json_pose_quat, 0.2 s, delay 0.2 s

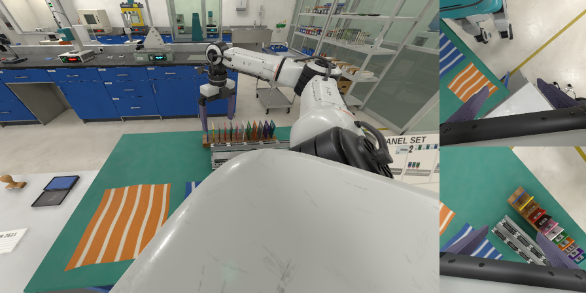R 379 -568 184, 0 0 -100, -37 -93 0, 128. L 406 173 338, 0 0 -100, 0 100 0, 128. Base. Head -62 42. Camera 109 -74 549, 35 -66 -67, -88 -47 0
{"right": {"position": [0.379, -0.568, 0.184], "rotation": [0.000, 0.982, -0.189, -0.001], "gripper": 0.128}, "left": {"position": [0.406, 0.173, 0.338], "rotation": [0.000, -0.001, 1.000, -0.001], "gripper": 0.128}, "base": [0.000, 0.000, 0.000], "head": [-1.082, 0.731]}

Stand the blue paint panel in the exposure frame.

{"right": {"position": [0.386, -0.572, 0.182], "rotation": [0.000, 0.977, -0.212, -0.001], "gripper": 0.088}, "head": [-1.081, 0.731]}
